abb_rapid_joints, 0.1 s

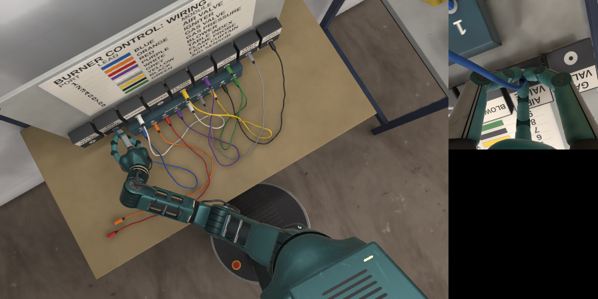R joints -42 22 82 -40 -88 6, 601 263 171, 93 11 -34, 19 65 74, 8, tips 0 -11 151, 8 5 151, -14 8 151. Torso joints 756. Base. Camera 269 63 1281, 11 -6 -99, -51 -86 0
MoveAbsJ [-41.7,22.5,82.4,-40.2,-88.2,6.5], vmax, fine, tool0;
g_MoveTo 7.9;
Set_thumb [0.0,-11.3,150.6];
Set_index [7.9,4.5,150.6];
Set_middle [-14.2,8.2,151.3];
Set_torso [755.5];
Set_base [0.0,0.0,0.0];

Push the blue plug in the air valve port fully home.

MoveAbsJ [-41.8,22.2,82.9,-40.1,-88.7,6.2], vmax, fine, tool0;
g_MoveTo 13.7;
Set_thumb [0.0,8.1,138.7];
Set_index [-17.3,-9.7,130.6];
Set_middle [14.7,-8.7,129.9];
